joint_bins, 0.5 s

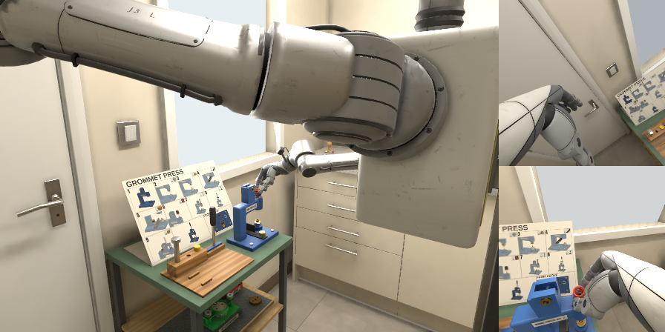R joints 19 59 -37 109 26 -44 93, 660 -328 960, 25 52 -81, 90 -44 0, 9, tips 16 34 134, 16 68 135, 7 48 68, -11 46 60. L joints 89 64 -37 110 80 -108 61, 616 236 1449, 0 0 -100, -100 0 0, 104, tips 9 10 133, 25 -112 135, 6 -113 135, -11 -113 131. Torso joints 831. Camera -46 585 1342, 62 -75 -24, -77 -63 -1

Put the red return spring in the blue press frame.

128 128 128 128 127 128 128 0 128 128 128 128 128 128 128 128 128 128 128 128 128 128 128 128 128 128 128 255 128 128 128 128 128 128 128 128 128 128 128 128 128
